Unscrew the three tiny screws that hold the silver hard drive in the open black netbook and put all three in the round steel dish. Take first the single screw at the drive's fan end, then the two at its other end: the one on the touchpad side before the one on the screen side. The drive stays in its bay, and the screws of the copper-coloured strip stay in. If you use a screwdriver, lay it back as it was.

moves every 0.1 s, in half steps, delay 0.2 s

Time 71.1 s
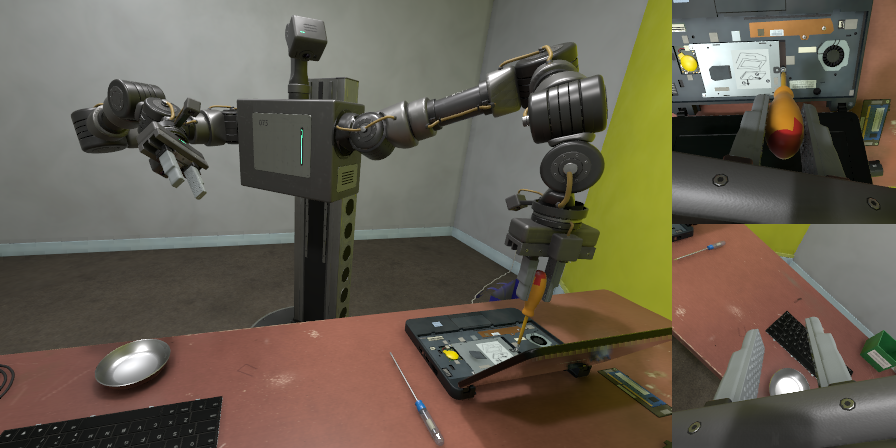C519 R442531374555546430459443429037e350514451 L587567363500600500600500509026e604476418

hold
hold
L500492500
L494480499e494482503
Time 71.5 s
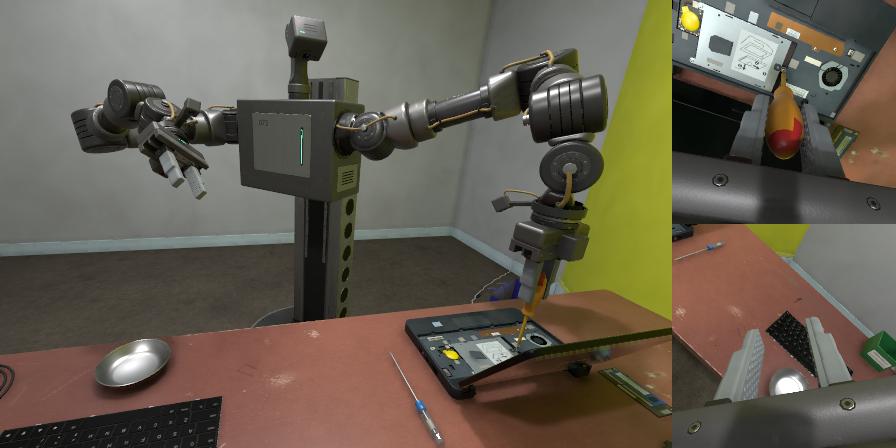C519 R442531374555546430459443429037e350514451 L587567363500600500592500540026e604478418

L462480499498512499500e482466495
L425490503500524500500e478474478
L404496503500532500500
L402500502500532500500
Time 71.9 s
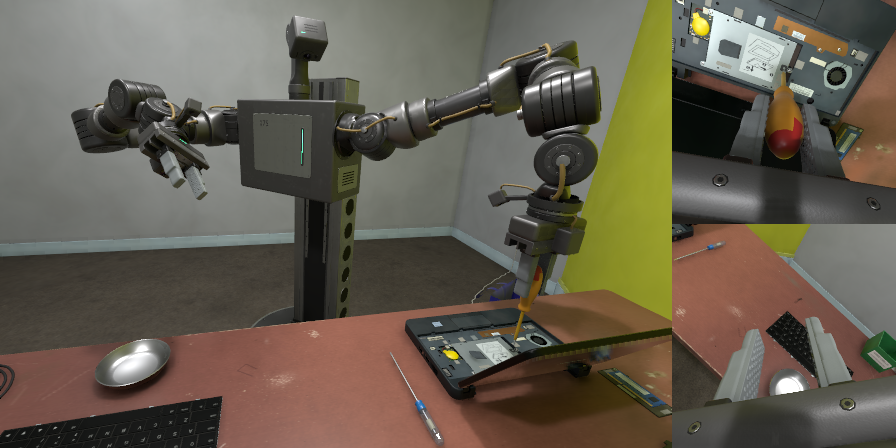C519 R442531374555546430459443429037e350514451 L582565363500600500593500535026e603475418

L405502501500532500500
L408502503501530503500
L439504502501520503500
L477510501
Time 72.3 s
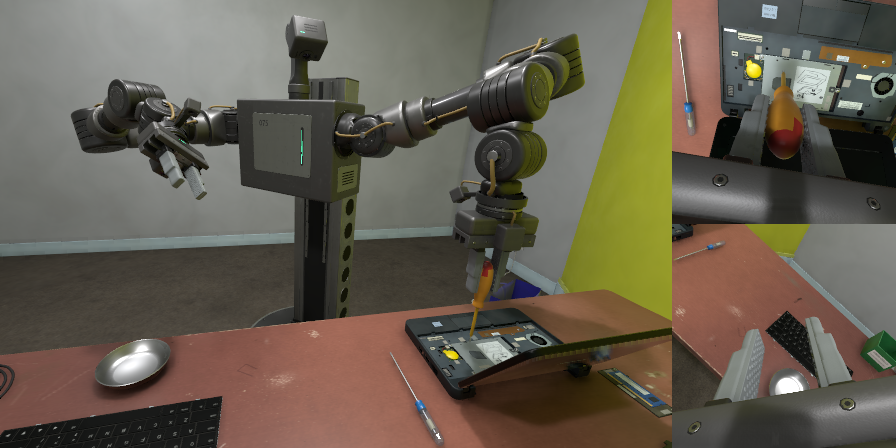C519 R442531374555546430459443429037e350514451 L563565364501600500599499514026e598474410

L498508499
hold
L500500500
hold
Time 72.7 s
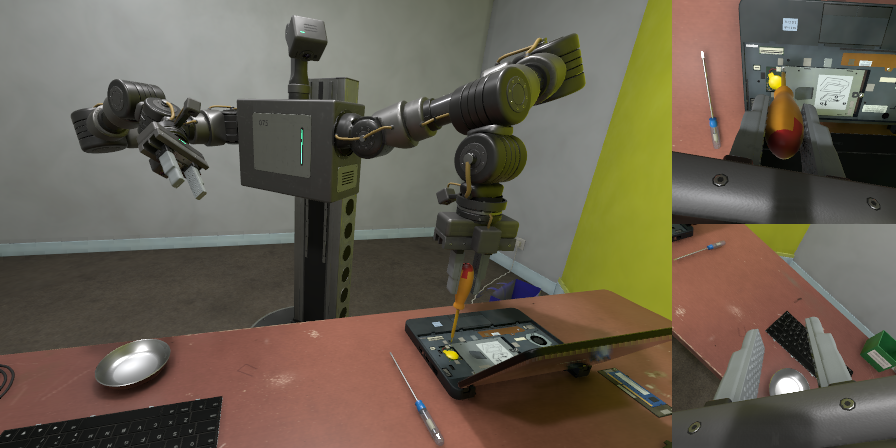C519 R442531374555546430459443429037e350514451 L558566364500600500600500508026e596475406

hold
hold
hold
hold
